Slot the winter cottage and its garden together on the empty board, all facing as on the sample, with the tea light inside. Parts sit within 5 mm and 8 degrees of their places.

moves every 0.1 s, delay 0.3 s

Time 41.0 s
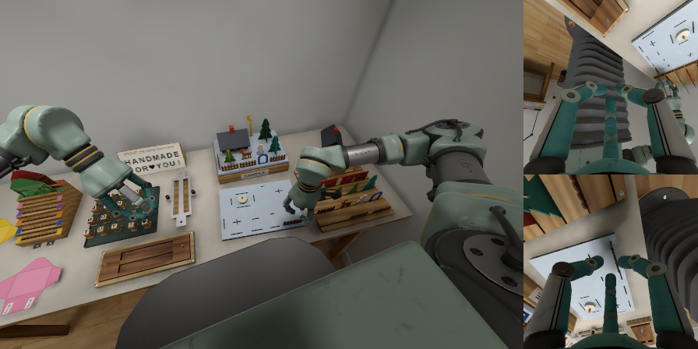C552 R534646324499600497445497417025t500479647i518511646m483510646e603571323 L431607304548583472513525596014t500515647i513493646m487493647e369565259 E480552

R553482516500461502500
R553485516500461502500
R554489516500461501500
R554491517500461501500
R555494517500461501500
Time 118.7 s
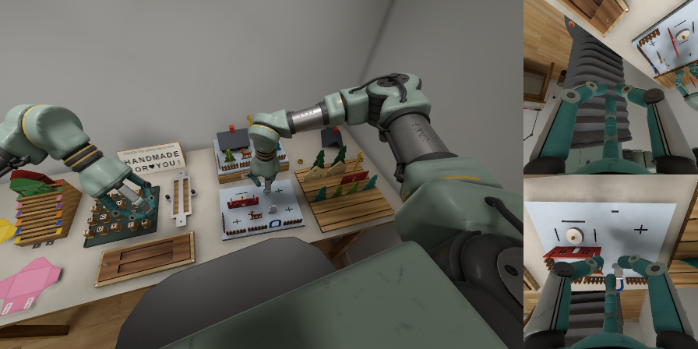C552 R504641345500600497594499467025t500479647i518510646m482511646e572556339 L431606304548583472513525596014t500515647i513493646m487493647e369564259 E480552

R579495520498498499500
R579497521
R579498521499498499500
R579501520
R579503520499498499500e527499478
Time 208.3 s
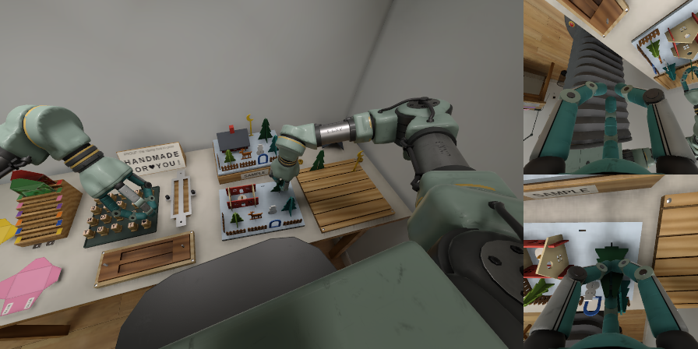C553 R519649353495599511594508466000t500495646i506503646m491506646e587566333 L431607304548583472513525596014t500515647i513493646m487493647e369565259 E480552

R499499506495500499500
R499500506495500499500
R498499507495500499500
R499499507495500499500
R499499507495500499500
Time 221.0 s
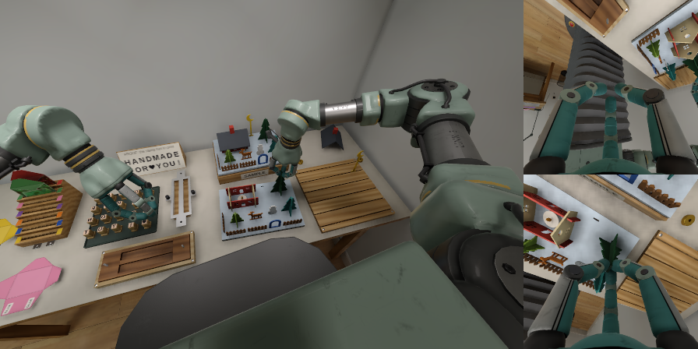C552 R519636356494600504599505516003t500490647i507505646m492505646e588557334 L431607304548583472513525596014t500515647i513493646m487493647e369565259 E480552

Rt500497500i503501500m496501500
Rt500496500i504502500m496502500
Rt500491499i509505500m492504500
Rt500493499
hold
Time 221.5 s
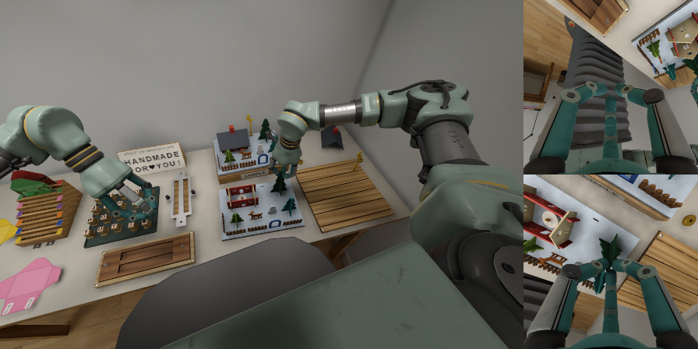C552 R519637357494600504599505516008t500487647i509506646m490506646e587558334 L431607304548583472513525596014t500515647i513493646m487493647e369565259 E480552

Rt500499500
hold
hold
R501489499500501500500
R502478499500503499500
R510465502500509499500
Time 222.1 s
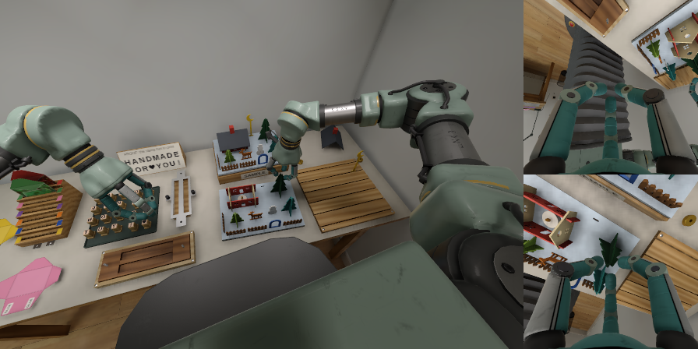C552 R519637357494600504599505516025t500479646i517511646m483510646e587558334 L431607304548583472513525596014t500515647i513493646m487493647e369565259 E480552

R521459506500515498500
R539458512499523498500
R554461517499528497500
R566468521498533497500
R571476524498535497500
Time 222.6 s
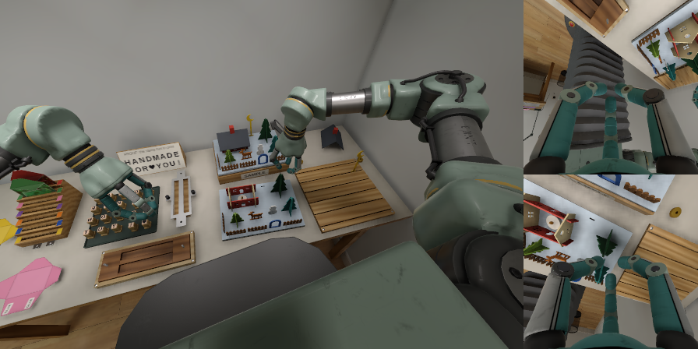C553 R522628357495600504600504508025t500479646i517511646m483510646e590553333 L431607304548583472513525596014t500515647i513493646m487493647e369565259 E480552

R572483524498537497500
R571489524497537497500
R571494523497537497500
R571498524497537497500
R572502524497537497500
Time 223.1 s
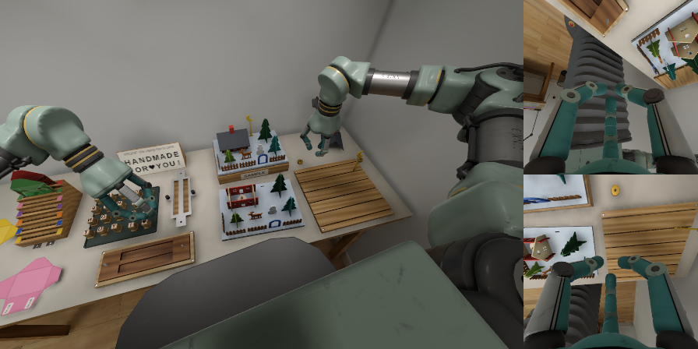C552 R550616367501600502591500459025t500479646i517511646m483510646e604547324 L431607304548583472513525596014t500515647i513493646m487493647e369565259 E480552

R572506525497537498500
R573513524497536498500
R570520523497534499500
R559528519498528499500
R544532514498522499500
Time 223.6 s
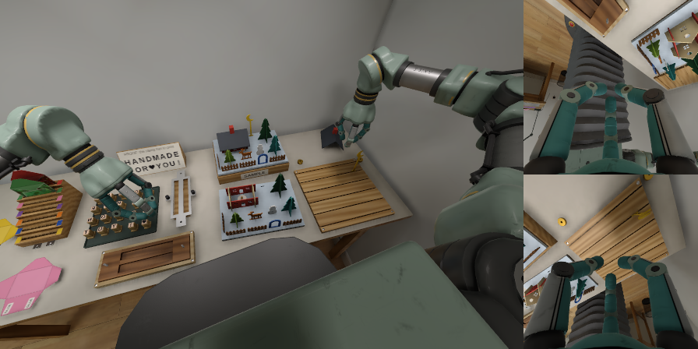C552 R580616377504600496558494418025t500479646i517511646m483510646e611548318 L431607304548583472513525596014t500515647i513493646m487493647e369565259 E480552

R525531508499515499500
R512526503
R503516500
hold
R499500498501501500500
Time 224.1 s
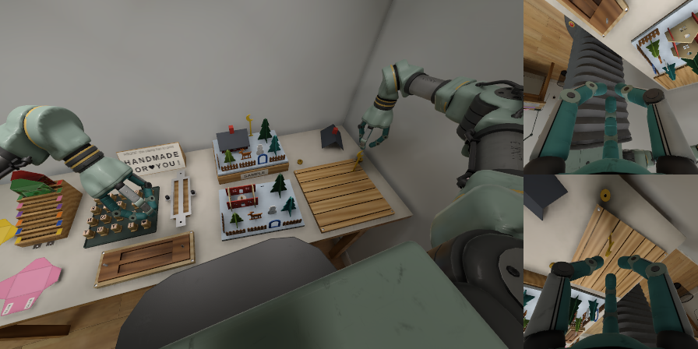C553 R600629384502600490526490404025t500479646i517511646m483510646e609554320 L431607304548583472513525596014t500515647i513493646m487493647e368565259 E480552

R499498498
hold
hold
hold
hold
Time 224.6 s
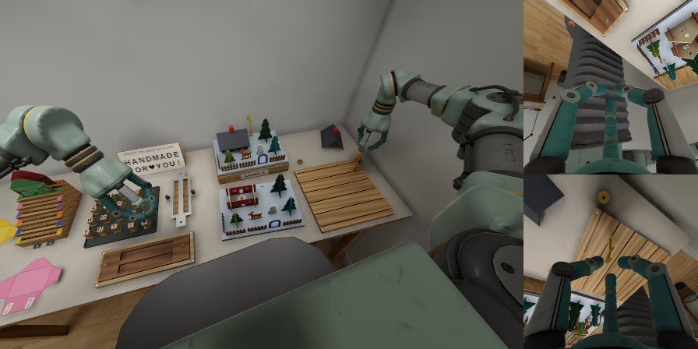C552 R600632384502600491524491403025t500479646i517511646m483510646e608556321 L431607304548583472513525596014t500515647i513493646m487493647e368565259 E480552

R498498498
hold
hold
R499497498
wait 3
R500506497
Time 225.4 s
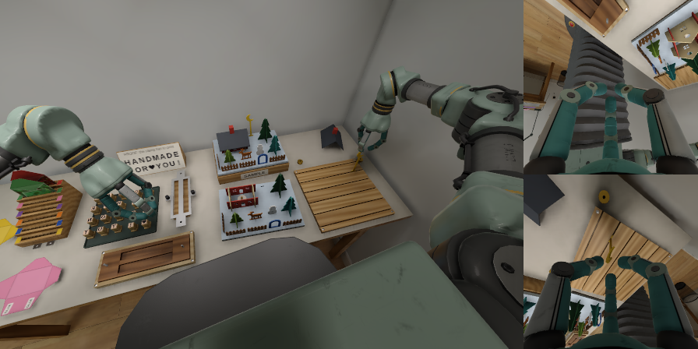C553 R600632384502600491524491403025t500479646i517511646m483510646e608556321 L431607304548583472513525596014t500515647i513493646m487493647e369565259 E480552

R500514496t500504500i497498500m503498500
R500524495i497497500m504498500
R500528496t500504500i497497500m504498500
R500525496t500504500i496497500m504498500
R500519497t500504500i496498500m504498500
R499510497t500504500i496498500m504497500
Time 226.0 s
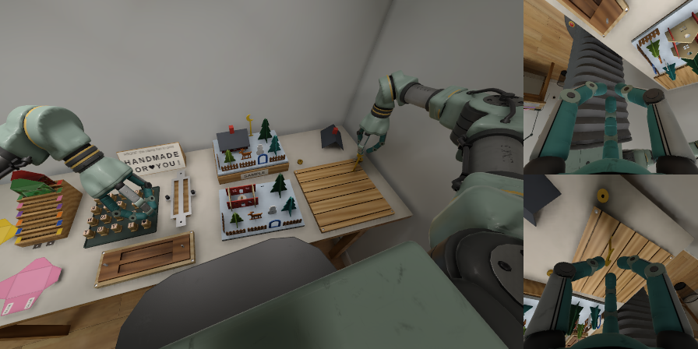C552 R600636384502600491524491403020t500482646i515509646m484509646e608558321 L431607304548583472513525596014t500515647i513493646m487493647e369565259 E480552

Rt500504500i496498500m504497500
R499500498t500504500i496498500m504497500
Ri496498500m505497500
Rt500499500i498498500m500500499
R499497499t500509496i490493494m511493493
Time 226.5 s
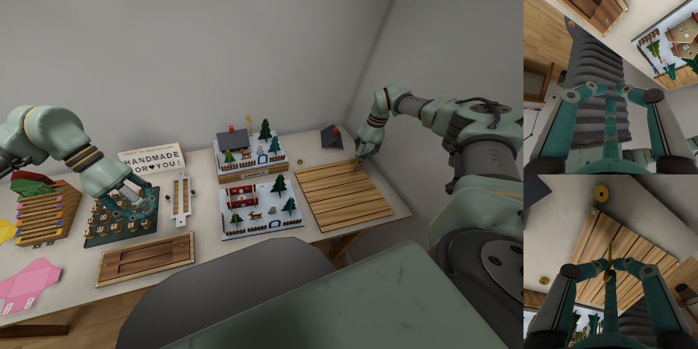C553 R600644383502600491524491403008t500488646i510506647m490506647e607562321 L431607304548583472513525596014t500515647i513493646m487493647e369565259 E480552

R499491499t500518490i481488485m520487485
R498482498t500524485i475485478m526484479
R494472497i475485478m524484479e502484501
R486466495t500523485i478485481m523484479
R471463493t500522486
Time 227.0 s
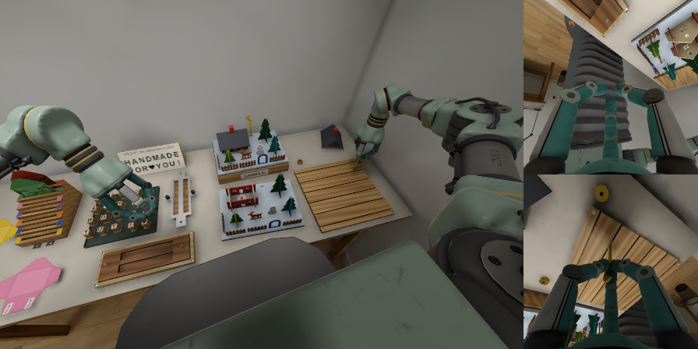C553 R600643383502600491524491403000t500490646i506504646m494504645e607562321 L431607304548583472513525596014t500515647i513493647m487493647e369565259 E480552

R455464490
R440469488499501500500
R431475486
R427481485499502500500
R425485484
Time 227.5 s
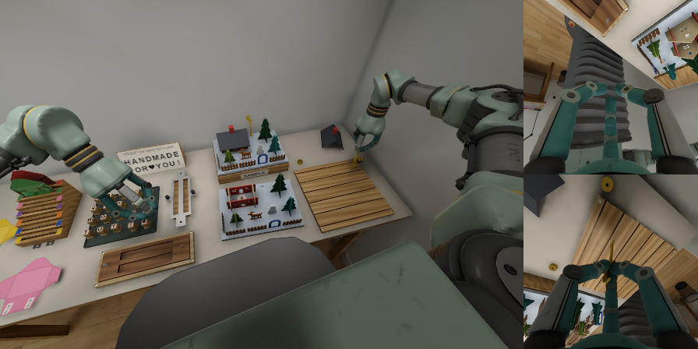C552 R593631382502600491524491403000t500491646i503504644m496504645e609554320 L431607304548583472513525596014t500515647i513493646m487493647e368565259 E480552

R424490484
R424493484499501500500
R423496485499502500500
R424499485
R424502485500502500500
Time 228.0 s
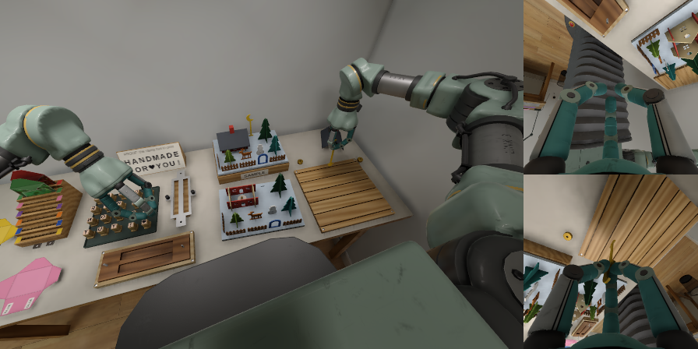C553 R564623376502600491522490403000t500491646i503504644m496504645e603551325 L431607304548583472513525596014t500515647i513493646m487493647e369565259 E480552

R424505484
R425508484500502500500
R426512484
R431519485
R438524487499501501500
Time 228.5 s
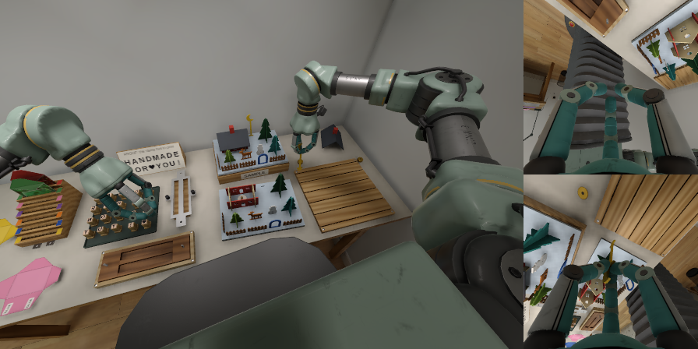C553 R533624371503599490520490402000t500491646i503504644m496504645e587553334 L431607304548583472513525596014t500515647i513493646m487493647e369565259 E480552

R453529490
R469530494
R485527496
R495521498
hold
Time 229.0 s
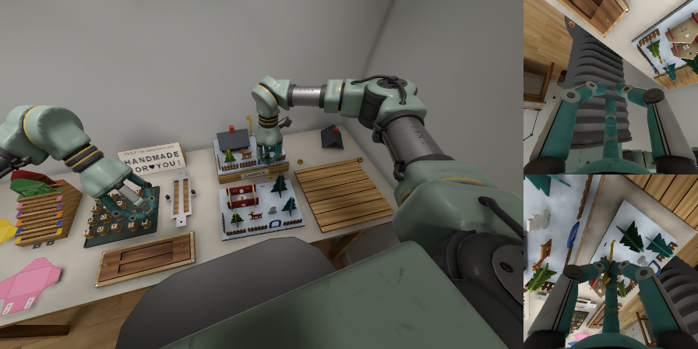C553 R505632366502599489518488402000t500491646i503504644m496504645e566560340 L431607304548583472513525596014t500515647i513493646m487493647e369565259 E480552

R501505499
R501500499
hold
hold
hold
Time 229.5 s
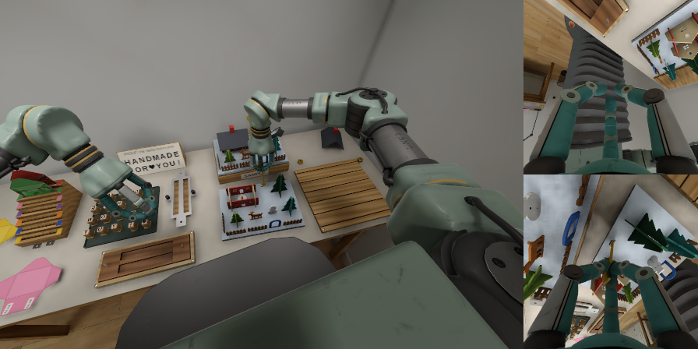C553 R501640365502599489518488402000t500491646i503504644m496504645e561565340 L431607303548583472513525596014t500515647i513493646m487493647e369565258 E480552

hold
R502499499
R503499499
hold
hold
hold
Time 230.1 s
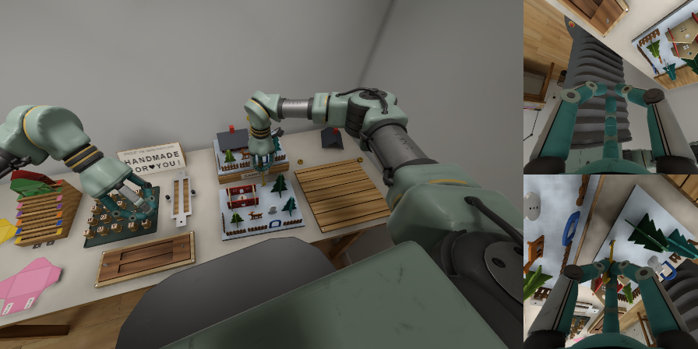C553 R501640365502599489518489402000t500491646i503504644m496504645e562565340 L431607304548583472513525596014t500515647i513493646m487493647e369565259 E480552

hold
R501499499500500502500
R501500499500499505500
R501501499500498506500
R501502499500498505500
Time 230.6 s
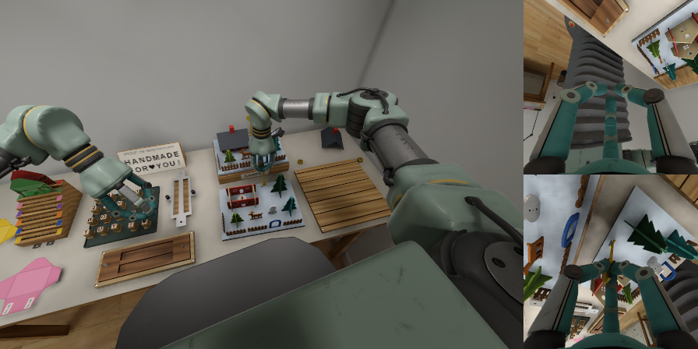C553 R502641365502599489518489402000t500491646i503504644m496504645e562565340 L431607304548583472513525596014t500515647i513493646m487493647e369565259 E480552

R501502499
R501502499
R500502501
R499501503
R499500505
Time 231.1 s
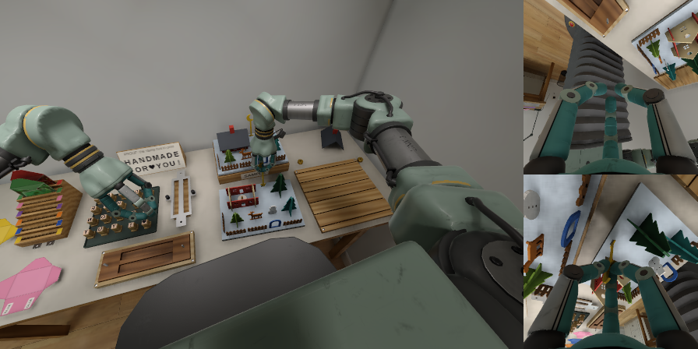C553 R501641365496599488520489403000t500491646i503504644m496504645e565567340 L431607304548583472513525596014t500515647i513493646m487493647e369565259 E480552

R500501505
R500501506
R499500506
R499500504501500500500
R500499501502500500500
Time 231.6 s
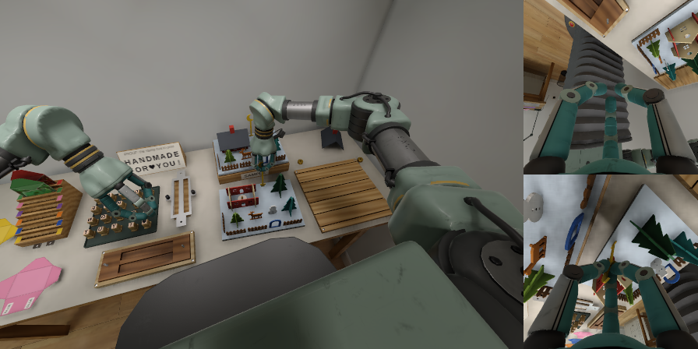C552 R501642367496599488520489403000t500491646i503504644m496503645e564567340 L431607304548583472513525596014t500515647i513493646m487493647e369565259 E480552

R501499497503500501500
R502499494504500501500
R502499492504500501500
R502499492504500501500
R503500491504500501500
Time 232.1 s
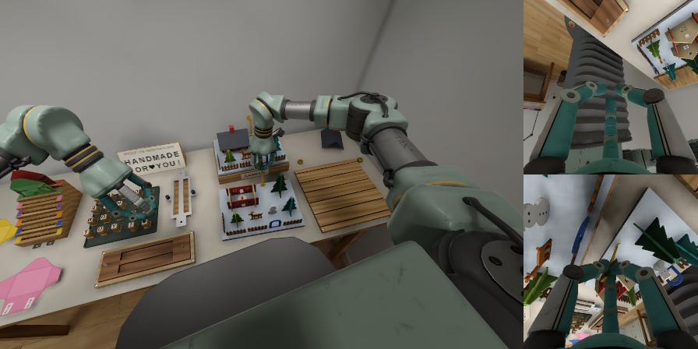C553 R501643368496599490520491403000t500490646i503505644m494502645e563568340 L431607304548583472513525596014t500515647i513493646m487493647e369565259 E480552

R503500491504500500500
R502500490504500500500
R502501491504500500500
R503501491504500501500
R503501491504500501500
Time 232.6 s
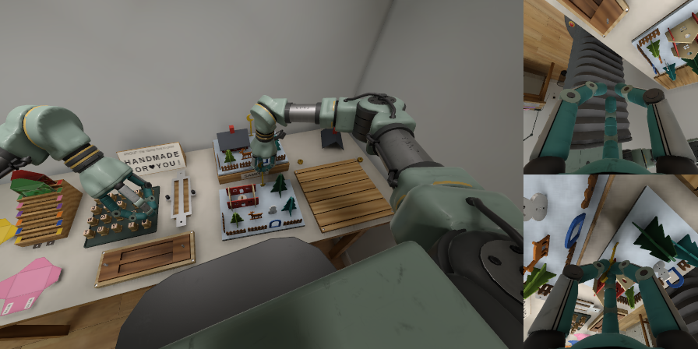C552 R501642366495600495521497402000t500490646i503504644m494502645e567568339 L431607304548583472513525596014t500515647i513493646m487493647e369565259 E480552

R502502492
R501502493503501501500
R501502495
hold
hold
